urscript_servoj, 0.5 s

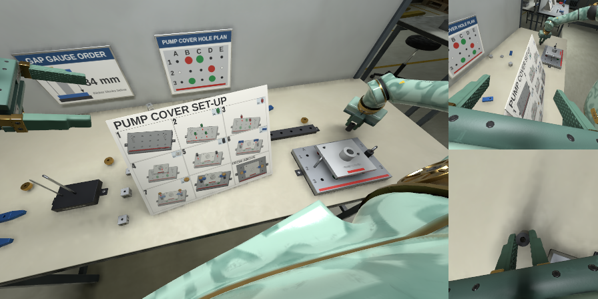R joints 18 88 -41 73 -118 60 50, 338 -726 889, 10 -31 -95, -96 -28 -1, 21. L joints 71 48 -48 106 -84 75 -63, 469 88 1199, 5 -90 -44, -100 -1 -9, 110. Torso joints 362. Base. Camera 124 -33 1390, 53 -26 -80, -44 -90 0
servoj([0.3113, 1.5445, -0.7226, 1.2717, -2.0561, 1.0512, 0.8727]) # right
rq_move(207) # right
servoj([1.2465, 0.8292, -0.8354, 1.8578, -1.4748, 1.3033, -1.1043]) # left
rq_move(0) # left
set_torso([0.362])
set_base([0.000, 0.000, 0.0000])

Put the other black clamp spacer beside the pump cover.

servoj([0.2900, 1.7783, -0.7978, 1.6783, -2.0993, 1.0762, 1.3168]) # right
rq_move(255) # right
set_base([0.000, 0.000, -0.0001])
